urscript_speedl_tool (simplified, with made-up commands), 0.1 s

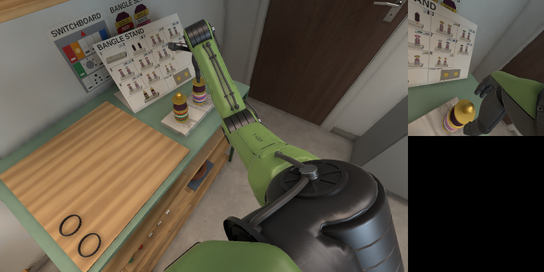R -17 443 646, 0 100 2, 12 -2 99, 67, tips 15 7 125, 21 88 125, 4 89 125, -13 88 122. Base. Head -37 53. Camera 623, 0 80 60, 100 0 0

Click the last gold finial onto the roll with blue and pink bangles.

speedl(in_tool([-0.185, -0.072, -0.053, -0.38, 0.03, 0.46]), a=5)
rq_move(15)
set_thumb([0.000, 0.000, 0.000])
set_index([0.000, 0.000, 0.000])
set_middle([0.000, 0.000, 0.000])
set_ring([0.000, 0.000, 0.000])
set_base([0.000, 0.000, 0.00])
set_head([0.00, 0.00])
